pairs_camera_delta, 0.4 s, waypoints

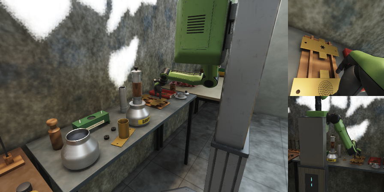R 112 -2 1188, 6 93 36, -33 -32 89, 41, tips 15 9 125, 15 85 126, 6 44 74, -10 40 66. Base. Camera 480, -2 -94 -34

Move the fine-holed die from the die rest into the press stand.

position x=+0 y=+33 z=+6 rotation rx=-1.3 ry=-1.0 rz=+1.7 grip=-1 thumb thumb_x=+0 thumb_y=+0 thumb_z=+0 index index_x=+0 index_y=+0 index_z=+0 middle middle_x=+0 middle_y=+0 middle_z=+0 ring ring_x=+0 ring_y=+0 ring_z=+0 | base forward=+0 left=+0 turn_left=+0.0
